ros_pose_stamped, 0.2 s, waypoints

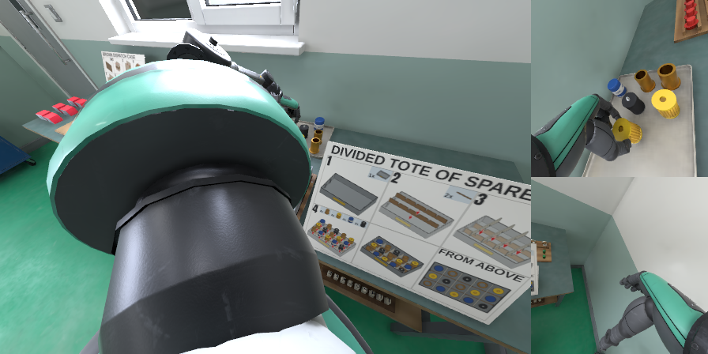R 418 -310 527, 0 0 -100, 100 0 0, 96, tips 15 -12 123, 21 106 124, 4 106 125, -13 107 122, -28 104 102. L 364 713 64, 0 1 -100, -100 6 0, 21, tips 15 -20 124, 15 -70 125, 7 -44 71, -10 -40 63, -21 -40 56. Base. Head 71 48. Camera 62 75 531, 15 63 -76, 94 -33 -8
right_pose: {position: {x: 0.4176, y: -0.3096, z: 0.5268}, orientation: {x: 0.706, y: 0.708, z: 0.000, w: 0.003}}
right_gripper: {position: 0.0960}
right_thumb: {thumb_x: 0.0150, thumb_y: -0.0120, thumb_z: 0.1231}
right_index: {index_x: 0.0211, index_y: 0.1056, index_z: 0.1242}
right_middle: {middle_x: 0.0040, middle_y: 0.1063, middle_z: 0.1253}
right_ring: {ring_x: -0.0125, ring_y: 0.1067, ring_z: 0.1216}
right_little: {little_x: -0.0281, little_y: 0.1044, little_z: 0.1022}
left_pose: {position: {x: 0.3643, y: 0.7131, z: 0.0641}, orientation: {x: -0.685, y: 0.729, z: 0.002, w: 0.003}}
left_gripper: {position: 0.0214}
left_thumb: {thumb_x: 0.0153, thumb_y: -0.0202, thumb_z: 0.1239}
left_index: {index_x: 0.0155, index_y: -0.0696, index_z: 0.1249}
left_middle: {middle_x: 0.0066, middle_y: -0.0437, middle_z: 0.0710}
left_ring: {ring_x: -0.0096, ring_y: -0.0403, ring_z: 0.0629}
left_little: {little_x: -0.0210, little_y: -0.0396, little_z: 0.0563}
base: {forward: 0.0000, left: 0.0000, turn_left: 0.000}
head: {pan: 1.234, tilt: 0.844}

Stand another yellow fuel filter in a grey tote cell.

right_pose: {position: {x: 0.4176, y: -0.3101, z: 0.5268}, orientation: {x: 0.706, y: 0.708, z: 0.000, w: 0.003}}
right_thumb: {thumb_x: 0.0149, thumb_y: -0.0120, thumb_z: 0.1231}
left_pose: {position: {x: 0.3622, y: 0.7097, z: 0.1038}, orientation: {x: -0.678, y: 0.735, z: 0.002, w: 0.003}}
left_gripper: {position: 0.0067}
left_thumb: {thumb_x: 0.0160, thumb_y: -0.0309, thumb_z: 0.1221}
left_index: {index_x: 0.0166, index_y: -0.0601, index_z: 0.1228}
left_middle: {middle_x: 0.0066, middle_y: -0.0437, middle_z: 0.0688}
left_ring: {ring_x: -0.0096, ring_y: -0.0403, ring_z: 0.0605}
left_little: {little_x: -0.0210, little_y: -0.0406, little_z: 0.0543}
